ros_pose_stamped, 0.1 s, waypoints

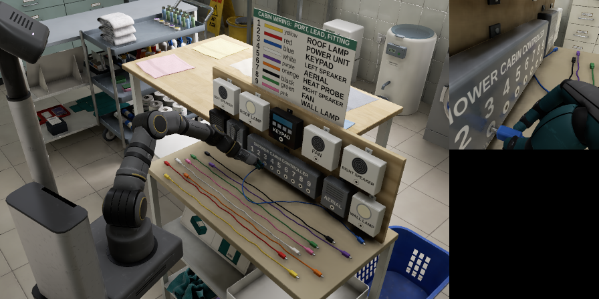R 637 -92 68, 62 -17 -77, -27 -96 0, 1, tips 14 29 105, 13 50 106, 5 37 55. Base. Camera -546 -762 1054, 68 48 -56, 57 -82 -1
pose: {position: {x: 0.6373, y: -0.0918, z: 0.0676}, orientation: {x: 0.932, y: -0.128, z: 0.337, w: 0.048}}
gripper: {position: 0.0015}
thumb: {thumb_x: 0.0138, thumb_y: 0.0292, thumb_z: 0.1047}
index: {index_x: 0.0131, index_y: 0.0498, index_z: 0.1058}
middle: {middle_x: 0.0051, middle_y: 0.0367, middle_z: 0.0553}
base: {forward: 0.0000, left: 0.0000, turn_left: 0.000}

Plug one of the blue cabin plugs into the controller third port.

pose: {position: {x: 0.6414, y: -0.0926, z: 0.0677}, orientation: {x: 0.931, y: -0.124, z: 0.339, w: 0.046}}
gripper: {position: 0.0000}
thumb: {thumb_x: 0.0144, thumb_y: 0.0344, thumb_z: 0.1033}
index: {index_x: 0.0138, index_y: 0.0441, index_z: 0.1043}
middle: {middle_x: 0.0051, middle_y: 0.0367, middle_z: 0.0555}
base: {forward: 0.0002, left: -0.0010, turn_left: 0.000}
